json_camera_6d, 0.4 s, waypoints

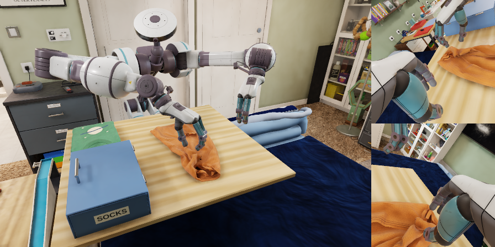R 24 71 837, 20 92 34, 81 5 -58, 45, tips 21 26 153, 30 90 155, 5 91 154. L 238 -30 941, -2 92 39, 40 -35 85, 45, tips 21 -25 153, 30 -91 154, 6 -91 154. Base. Camera 1407, -2 -89 -46
{"right": {"position": [0.024, 0.071, 0.837], "rotation": [0.551, -0.392, 0.736, 0.811, 0.046, -0.583], "gripper": 0.045, "thumb": [0.021, 0.026, 0.153], "index": [0.030, 0.090, 0.155], "middle": [0.005, 0.091, 0.154]}, "left": {"position": [0.238, -0.030, 0.941], "rotation": [-0.917, -0.171, 0.361, 0.399, -0.348, 0.848], "gripper": 0.045, "thumb": [0.021, -0.025, 0.153], "index": [0.030, -0.091, 0.154], "middle": [0.006, -0.091, 0.154]}, "base": [0.000, 0.000, 0.000]}

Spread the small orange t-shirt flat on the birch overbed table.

{"right": {"position": [0.044, 0.097, 0.859], "rotation": [0.548, -0.395, 0.738, 0.801, -0.008, -0.599], "gripper": 0.045, "thumb": [0.022, 0.025, 0.153], "index": [0.030, 0.090, 0.155], "middle": [0.005, 0.091, 0.154]}, "left": {"position": [0.238, -0.029, 0.941], "rotation": [-0.917, -0.172, 0.361, 0.399, -0.348, 0.848], "gripper": 0.045, "thumb": [0.022, -0.025, 0.153], "index": [0.029, -0.090, 0.155], "middle": [0.006, -0.092, 0.154]}, "base": [0.000, 0.000, 0.000]}
